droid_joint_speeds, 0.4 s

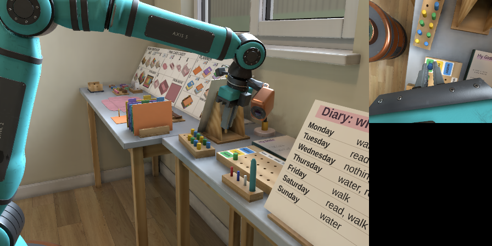R joints 28 13 94 13 83 51, 686 -272 120, -4 28 -96, 99 15 0, 12. Camera -9 -943 404, 60 75 -28, 78 -62 -2

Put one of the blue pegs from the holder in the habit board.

[0.08, 0.26, -0.28, -0.07, 0.06, -0.28, 1.00]
